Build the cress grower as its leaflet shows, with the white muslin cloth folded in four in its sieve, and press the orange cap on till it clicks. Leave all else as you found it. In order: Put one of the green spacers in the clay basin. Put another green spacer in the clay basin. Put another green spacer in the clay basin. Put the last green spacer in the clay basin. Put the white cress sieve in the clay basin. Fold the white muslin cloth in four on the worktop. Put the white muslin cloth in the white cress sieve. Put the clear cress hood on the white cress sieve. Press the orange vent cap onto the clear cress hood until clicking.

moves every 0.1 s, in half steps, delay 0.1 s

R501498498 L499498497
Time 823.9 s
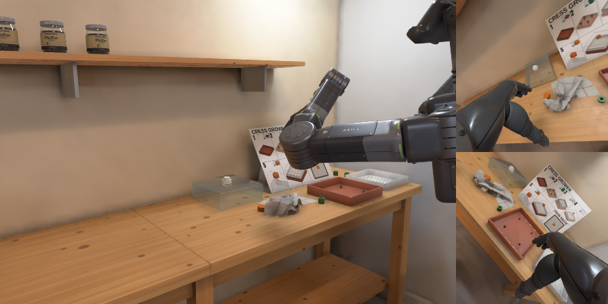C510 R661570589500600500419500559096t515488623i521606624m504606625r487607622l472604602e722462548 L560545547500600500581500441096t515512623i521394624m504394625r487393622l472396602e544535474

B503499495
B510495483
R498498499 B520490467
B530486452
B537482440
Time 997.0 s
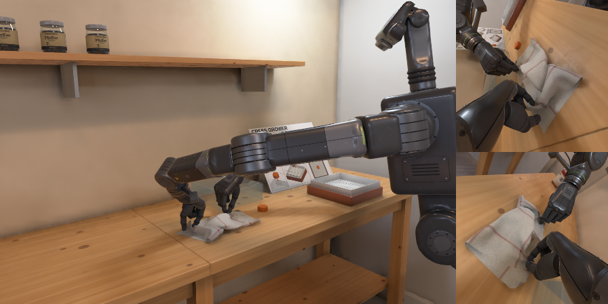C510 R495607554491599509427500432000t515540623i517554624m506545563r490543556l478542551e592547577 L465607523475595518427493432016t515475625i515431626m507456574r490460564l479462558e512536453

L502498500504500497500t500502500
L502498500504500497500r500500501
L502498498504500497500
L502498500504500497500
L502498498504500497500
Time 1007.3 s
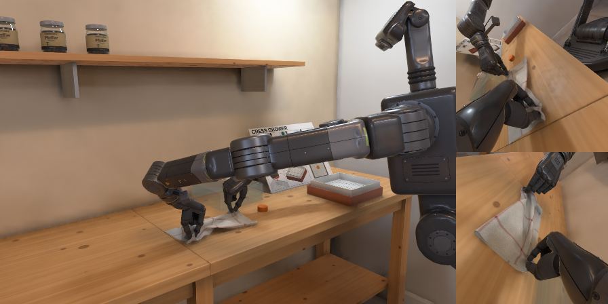C510 R501606558488597521413500452000t515540623i517554624m506545563r490543556l478542551e599542588 L469606504494599508423501436000t514461624i516446625m507456567r490459560l478460555e512536446

hold
hold
R504500497 L509498494
R507500495 L516500487
R509500492 L519502482e499492472
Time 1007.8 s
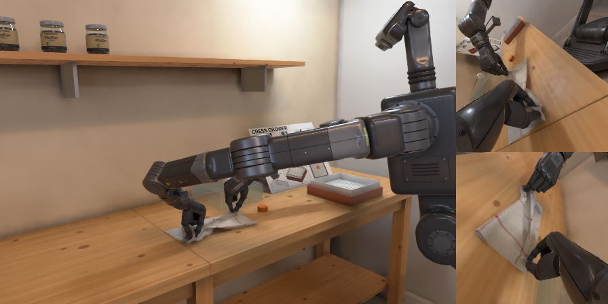C510 R502606558488597521412500453000t515540623i517554624m506545563r490543556l478542551e599542589 L470606503494599508423500436000t514461624i516446625m507456567r490459560l478460555e512536446

R509498494 L519502482
R508498497 L514498489
R504498499 L508498497
hold
hold
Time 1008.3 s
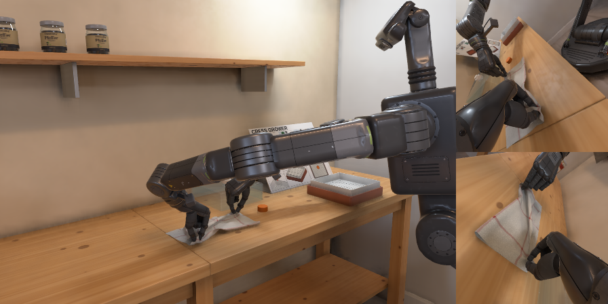C510 R503606556488597522412500453000t515540623i517554624m506545563r490543556l478542551e600543589 L472607500494599508423500436000t514461624i516446625m507456567r490459560l478460555e512534439

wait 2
R504498501t501504499i501496499m500500501r500500501 L502498498t502499500i501502499m500500501r500500501
R507500503t500495500i499505500m500500502r500499502l501499503 L500500498t501506501i499494501m500500502r500500502l501500502
R507502505t500485501i499514501m500499506r500499505l501497505 L500500498t501515501i498485501m500502504l501501504
R507500503t499482501i498517501m500499506r500498505l500498504 L500498498t500517500i498482500m499500506r500500502
R507498503t500486501 L499498496t500512500i499484499r500500502
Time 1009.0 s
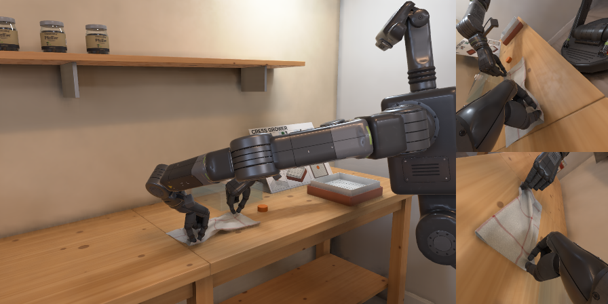C510 R503607557488597522412500453001t515536623i516559624m506545565r490542558l479540554e600543589 L472607500494599508423501436003t515467624i516441626m507457570r490459562l479460556e512535440

R506494501m500500502r500500502l500500502 L500494498i500489499m500500502r500500502l500500502
R504476501m500500502r500500502 L502472500i500497500m500500501r500500502
R502456498m500500502r500500502l501500502 L511450506i500501500r500500502
R501454492493498495500m500500502r500500502l501500502 L539454524498504498500
R499468482484496491500m500500502r500500502e486484490 L568472543495508497500i500502500r500501501e499478494
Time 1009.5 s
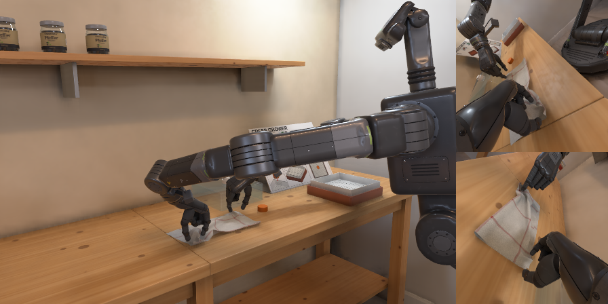C510 R504603557488597522412499453021t515522624i515572625m507544571r490541563l478539558e601541591 L472603500494599508423500436022t515479624i515426625m506457574r490459565l479461560e512533438

R494480479478496488500m500500502 L587488556495510497500e498484502
R492488475475496486500m500500502l500500501 L594492561495510497500e497486509
R494494477480496487500r500499501 L596496560495510497500e497492517
R497494480484498491500 L596494560495510497500e497494527
R499492492491500495500 L596494560495510497500e498496533
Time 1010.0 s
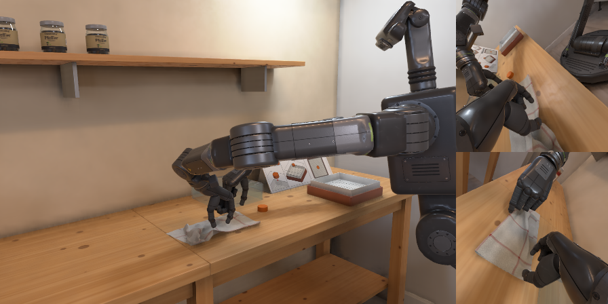C510 R502599551498600504414500450022t515522624i515572625m507544573r490541565l479539559e597540587 L493599513497600504418500442022t515479624i515427625m506457574r490460566l479461560e511528438

L594492561495510497500e497496541
R504500501 L580494551495508497500e499500539
L562494540497506496500e500500535
L538498522
hold
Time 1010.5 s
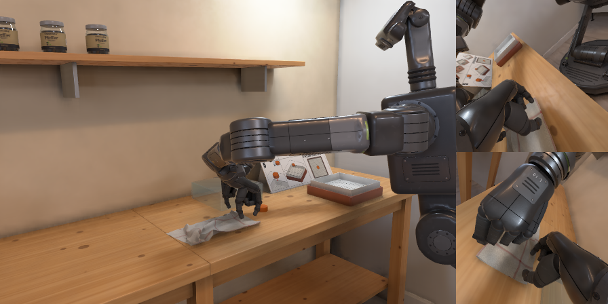C510 R502598550500600500414500450022t515522624i515572625m507544574r490540566l478539560e596540586 L514598526499600500414499449022t515479624i515427625m506457574r490460566l479461560e511527446

L502498500500500500500
hold
hold
B503503500
B510513500
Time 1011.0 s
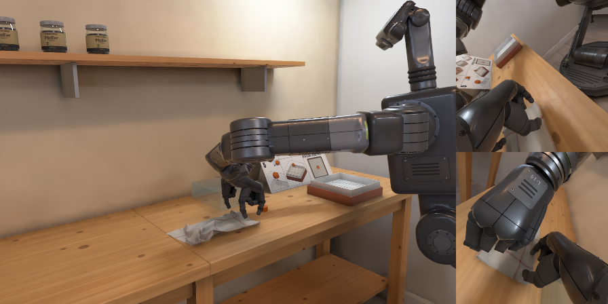C510 R502598550500600500414500450022t515522624i515572625m507544574r490540566l478539560e596540585 L515598527500600500414500449022t515479624i515427625m506457574r490460566l479461560e511527447

B519526500
B526536501
B530541501
B529538501
B523530500
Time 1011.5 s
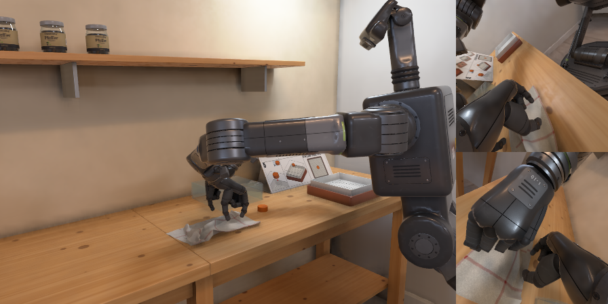C510 R485598544500600500414500449022t515522624i515572625m507544574r490540566l478539560e579541580 L498599521500600500414500449022t515479624i515427625m506457574r490460566l479461560e495527442

B513517500
hold
hold
L506496501
hold
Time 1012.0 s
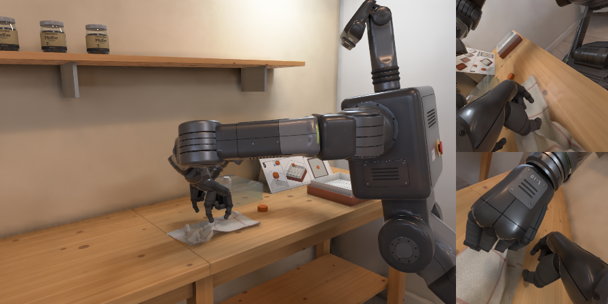C510 R476598542499600500414500449022t515522624i515572625m507544574r490540566l478539560e570540578 L489598519500600500414500449022t515479624i515427625m506457574r490460566l479461560e485526438

R495502495
hold
hold
hold
hold
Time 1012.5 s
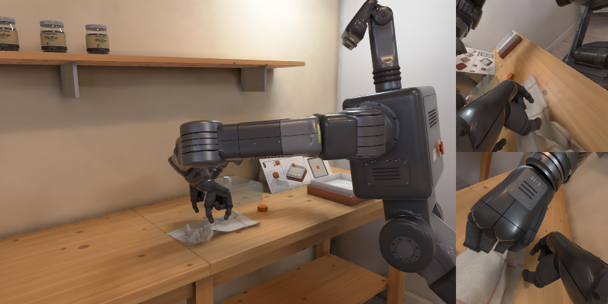C510 R475598541500600500414500449022t515522624i515572625m507544574r490540566l478539560e570540577 L489598518500600500414500449022t515479624i515427625m506457574r490460566l479461560e485527438

hold
R504508499500492500500 L502510502502496502500
R506518497498484500500 L505522503507492503500
R506524497498480500500 L507530503509490503500
R504522497500482502500 L506530501507490503500
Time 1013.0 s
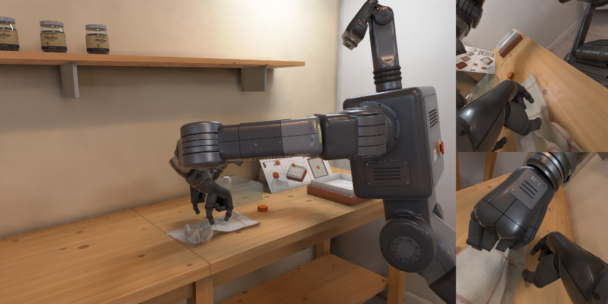C510 R476600541500600500417500445022t515522624i515572625m507544574r490540566l478539560e569542576 L489601519499600502415500447022t515479624i515427625m506457574r490460566l479461560e485528437

R506526497500484502500 L504528501505492503500
R506528497498488500500 L504522501
R504526501500492500500 L502518500
R502518500 L502512500
R502508500500500500500
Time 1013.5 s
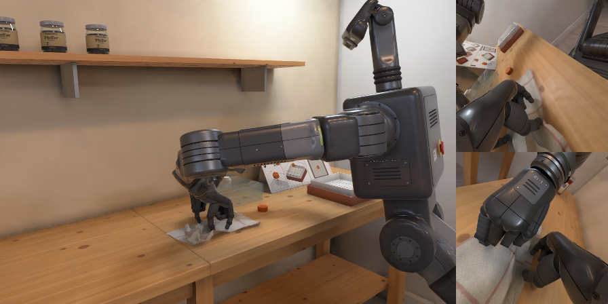C510 R476607541500600499424499435022t515522624i515572625m507544574r490540566l478539560e569547573 L489607519497600505418501442022t515479624i515427625m506457574r490460566l479461560e485532436

hold
hold
R502508502t500502500i500498500 Lt501494499i501505499m500500499r500500499l500500499
Rt500508500i500492500 Lt501486497i501513497m500500497r500500497l500500497
Rt500512500i501489500 L502508500t502477494i502521494l501500497
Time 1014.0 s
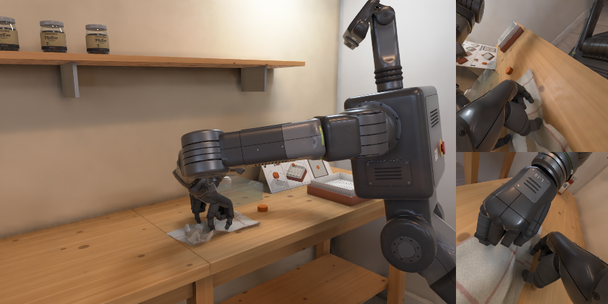C510 R476607540500600500424500435022t515521624i515572625m507544574r490540566l478539560e568547572 L489607519497600506418500442021t515478624i515428625m506457574r490460566l479461560e485532436

Rt500506500i501488500 Lt503477493i503521494m500500497r500500497
Rt501506499i501495499 Lt502483495i502514496m500500497r500500497l501499498
Rt501516495i502486495m500500498r500500498l501500498 Lt501489497i501510497m500500497l501500498
Rt502526492i503479491m500500497r500500497 Lt501488496i501510496m500500497r500500497l500500498
Rt502524492i503481492m500500497l501500497 Lt502486496i502512496m500500497r500500497l500500498
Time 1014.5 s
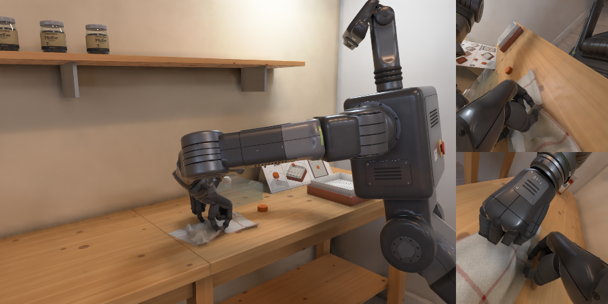C510 R476608541500600500424500435005t515530623i516557624m507544573r490540565l479539559e568547572 L489608519497600505418501442000t516461621i517445621m506457569r490460561l479460556e485532436

Rt502517494m500500497r500500497l501500497 Lt502486495i502513495m500500497l500500498
Rt502517493i503485493m500500497r500500497 Lt502485495i503514495m500500497r500499498l500499498
Rt502518493m500500497l500500498 Lt502484494i503516494m500500497l500499498
Ri503484493m500500497r500500497l500500498 Lm500499498
Ri503483493m500500497l500500498 Lt501483493i501517493r499499499l500499499
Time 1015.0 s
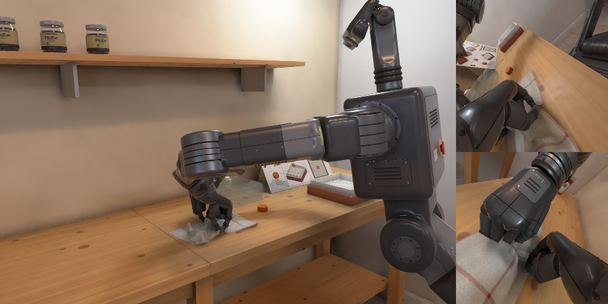C510 R476608541500600499424499435000t515538622i517553623m507544568r490540561l479539555e568548572 L489608520497600506418501442000t516460622i518445623m506457564r491459558l479460552e485532436

Ri503484493m500500497r500501497l500501498 Lt501482493m500499499l500499499
R504502499t502514495i502487495m500500497l500501498 L502502498t501485495i501513495m500499499r499499499
R504498499t501512496i501490496r500501498 L502498500t502488496i502511496r500499499
R502488502t501511497i501492497m500501498r500501499l500501499 L502488500t501490497i501509497r500498499
R502472502t501510497l500501499 L502472500t501491497e498480498
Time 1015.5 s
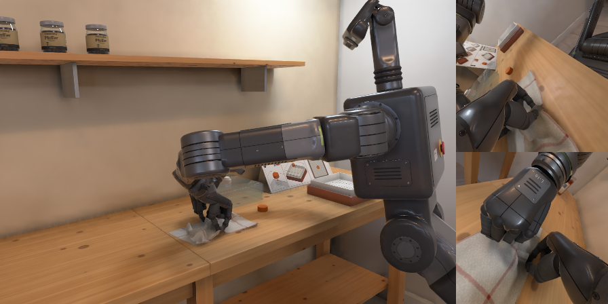C510 R476608540499600499424499435000t516538623i517552623m507544564r490541557l478540552e568548572 L489608519497600506418501442000t515460622i516445623m506455562r490458556l478458551e485532436

R504458501t501509498i501493498r500501499 L502458500t501492498i501508498
R504452499t501508498r500501499l500501499 L502452500t501493498i501507498
R504462501i501494498r499501499 L504462499
Ri501493498r499501499
R502494502
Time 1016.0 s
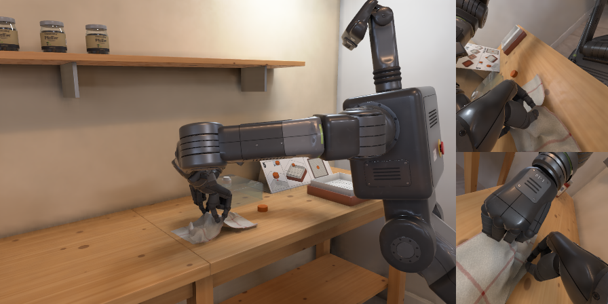C510 R476599540499600500424499435000t515538623i517552624m507545563r490542556l478542551e569544575 L489599519497600506418501442000t515461623i516446624m506455562r490457556l478458551e485527434

R502498500r500501500 Li501506498
Lt501493498
L502496500
hold
R504486501500498500500e498488502 L504484501
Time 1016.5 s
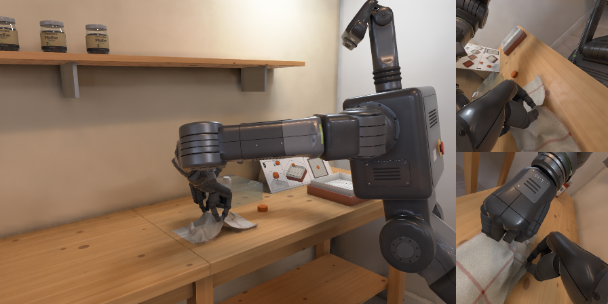C510 R476599541500600499424499435000t515539623i517552625m507545563r490543556l478542551e569543575 L489599519497600505418501442000t515461623i516445624m506455562r490457556l478458551e485527434

R508464501500496500500e501478508 L511464502500496500500
R513440502500494502500e505468515 L515440506500494500500
R516422499500494500500 L519426507500492500500
R520418501500492500500 L524420508500492500500
R521420503500492500500 L526422508498492500500e503458491
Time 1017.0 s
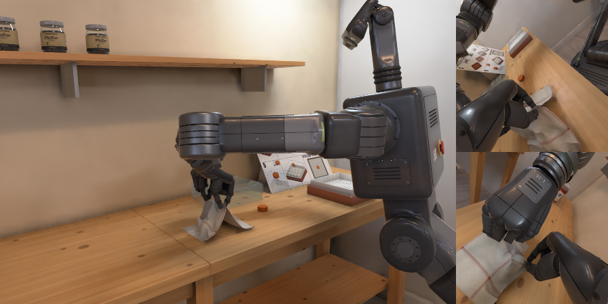C510 R478586541499600500427499432000t515539623i517552625m507545563r490543556l478542551e570537578 L492586520497600506421501439000t515461623i516445624m506455562r490457556l478458551e485522432

R525426504500490500500 L532426509498490500500e503456495
R531432503500488500500 L539432514498488498500e504458499
R539442501500484498500 L547440516500484498500e504464501
R545448502500480498500 L556446519500478498500e506460499
R549454504500476500500 L564454519500474500500e508454501
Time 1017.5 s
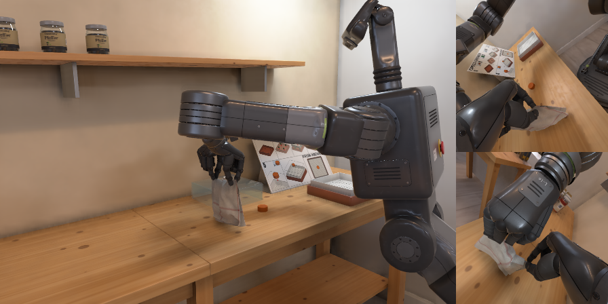C510 R486569541499600500435500424000t515539623i517552625m507545563r490543556l478542551e573529583 L501569523497600504429501430000t515461623i516445624m506455562r490457556l478458551e486511431

R556458505500476500500 L571460522500474500500
R558460504500476500500 L575462524500474500500
R560466504500474498500 L575464524498472498500
R560466504500474498500 L573464524498472498500e522430531
R558466504500476498500 L573466524500474498500e529424538
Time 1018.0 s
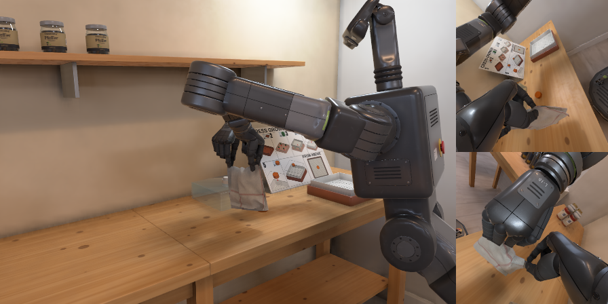C510 R500560542499600500453500412000t515539623i517552625m507545563r490543556l478542551e579526589 L519560529496600502447500415000t515461623i516445624m506455562r490457556l478458551e488498433

R551468503500478500500 L567470521500476500500e531432537
R543472501500482500500 L556474517500480500500e528446534
R530484499500488498500 L538482510500486500500e520464521
R514490500 L519490505e510482510
Le503496504
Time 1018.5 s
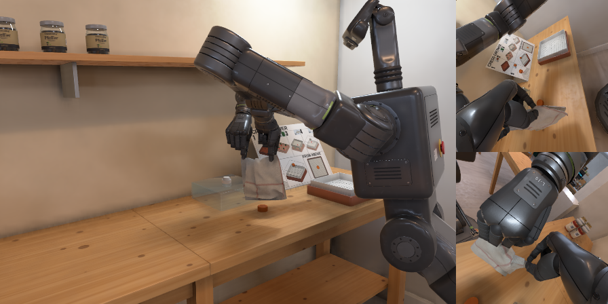C510 R510554542500600500467500405000t515539623i517552625m507545563r490543556l478542551e584525593 L533554533496600502462500407000t515461623i516445624m506455562r490457556l478458551e496482441

hold
hold
hold
hold
R502498498
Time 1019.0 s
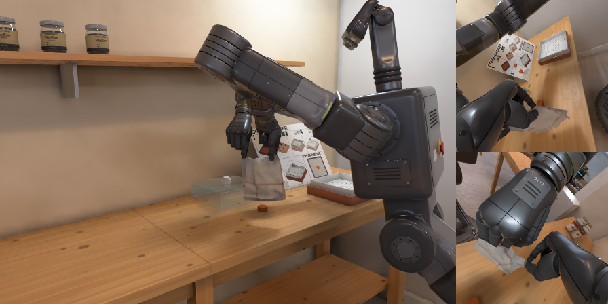C510 R510553542500600500467500405000t515539623i517552625m507545563r490543556l478542551e584525594 L533554533496600502462500407000t515461623i516445624m506455562r490457556l478458551e496481442

hold
R502500498
hold
R502498498
hold
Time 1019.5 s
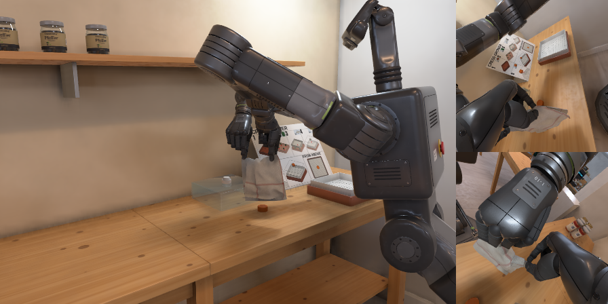C510 R510554542500600500467500405000t515539623i517552625m507545563r490543556l478542551e584525593 L533554533496600502462500407000t515461623i516445624m506455562r490457556l478458551e496481442

hold
hold
hold
hold
hold
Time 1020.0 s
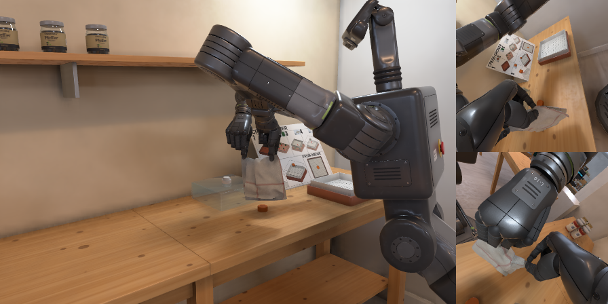C510 R510554542500600500467500405000t515539623i517552625m507545563r490543556l478542551e584525593 L533554533496600502462500407000t515461623i516445624m506455562r490457556l478458551e496481442

hold
hold
hold
hold
hold
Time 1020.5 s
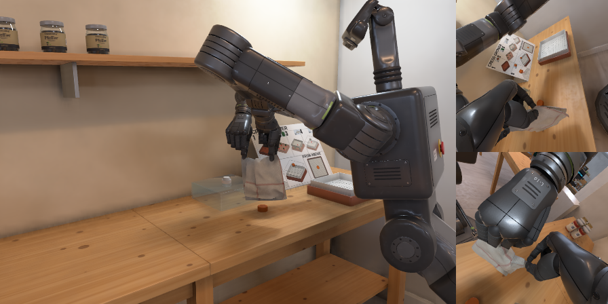C510 R510554542500600500467500405000t515539623i517552625m507545563r490543556l478542551e584525593 L533554533496600502462500407000t515461623i516445624m506455562r490457556l478458551e496481442

hold
hold
hold
hold
B500500498
B500497490
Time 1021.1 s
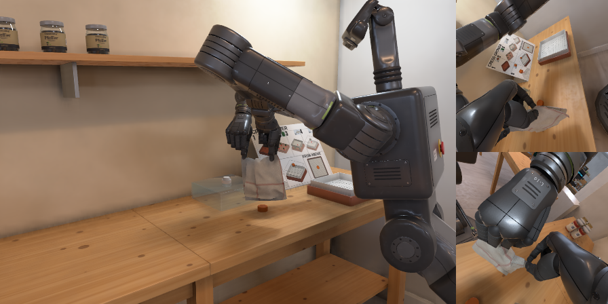C510 R510554542500600500467500405000t515539623i517552625m507545563r490543556l478542551e584525593 L533554533496600502462500407000t515461623i516445624m506455562r490457556l478458551e496481442

B499493477
B499489462
B499486450
B498483440
B497480431
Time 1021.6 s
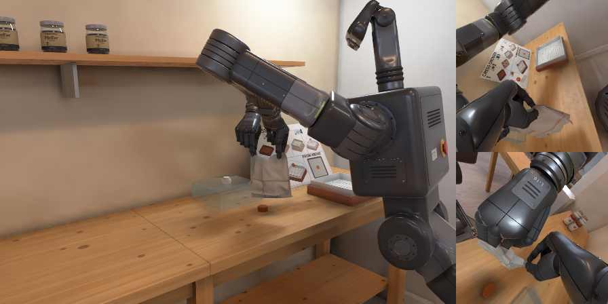C510 R520554555500600500458500409000t515539623i517552625m507545563r490543556l478542551e599525599 L542554544497600502453500412000t515461623i516445624m506455562r490457556l478458551e496481457

B497479427
B497478424
B498479427
B498481431
B498483439
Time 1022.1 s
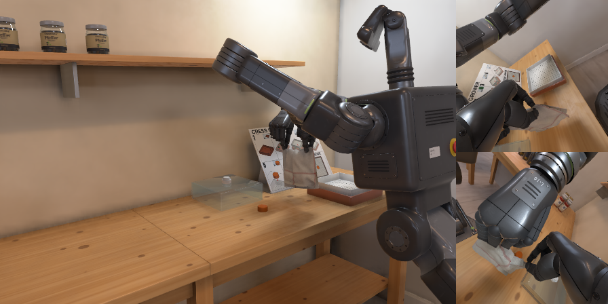C510 R554554584500600500435500424000t515539623i517552625m507545563r490543556l478542551e641525605 L571554567497600503431500427000t515461623i516445624m506455562r490457556l478458551e504481495

B498486450
B499489463
B499493477
hold
hold
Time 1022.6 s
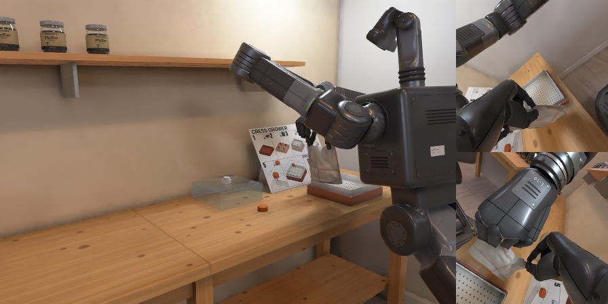C510 R578553597500600500423500436000t515539623i517552625m507545563r490543556l478542551e667525603 L593554577497600503420500440000t515461623i516445624m506455562r490457556l478458551e514481518

hold
hold
hold
hold
hold
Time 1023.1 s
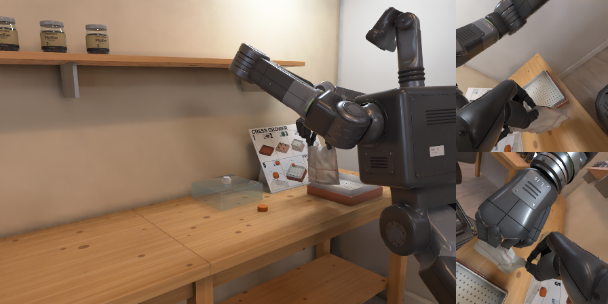C510 R578554597500600500423500436000t515539623i517552625m507545563r490543556l478542551e667525603 L592554577498600503420500440000t515461623i516445624m506455562r490457556l478458551e514481518

hold
hold
hold
hold
hold
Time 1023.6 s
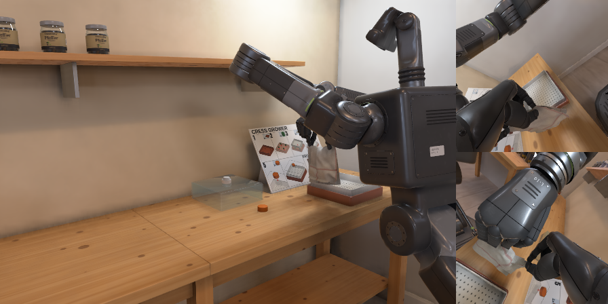C510 R578554597500600500423500436000t515539623i517552625m507545563r490543556l478542551e667525603 L592554577498600503420500440000t515461623i516445624m506455562r490457556l478458551e514481518

hold
hold
hold
hold
hold
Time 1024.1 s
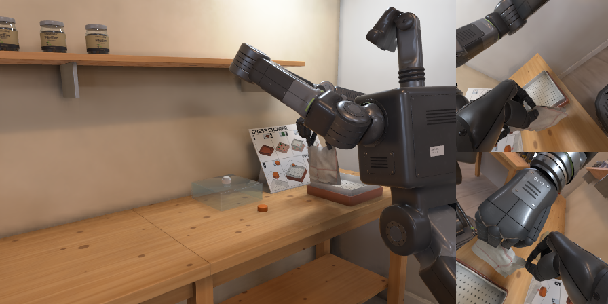C510 R578554597500600500423500436000t515539623i517552625m507545563r490543556l478542551e667525603 L593554577498600503420500440000t515461623i516445624m506455562r490457556l478458551e514481518

hold
hold
hold
hold
hold
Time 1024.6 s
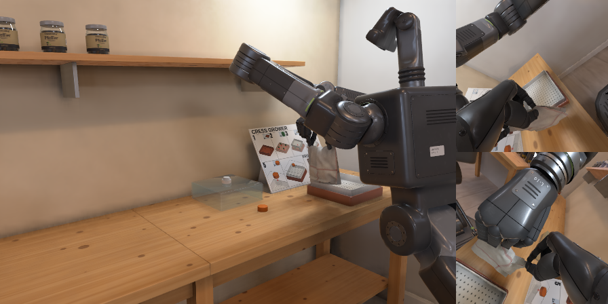C510 R578554597500600500423500436000t515539623i517552625m507545563r490543556l478542551e667525603 L593554577498600503420500440000t515461623i516445624m506455562r490457556l478458551e514481518

hold
hold
hold
R515510511 L513510510
R528522523 L525522523
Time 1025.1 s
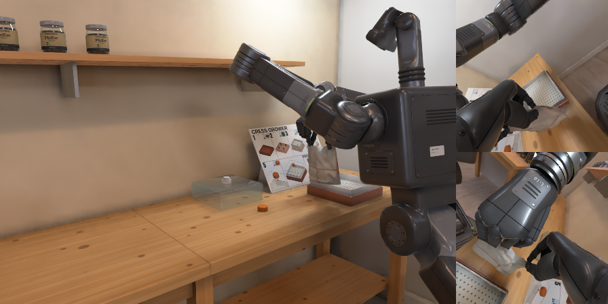C510 R578554597500600500423500436000t515539623i517552625m507545563r490543556l478542551e667525603 L593554577498600503420500440000t515461623i516445624m506455562r490457556l478458551e514481518

R537530531 L536530532
R540530531 L537530534500502500500
R540532531502500499500 L537534531502502499500e538508547
R539536530505500496500 L538536528505500496500e538510544
R540540529506500495500 L539538527505500496500e539510543
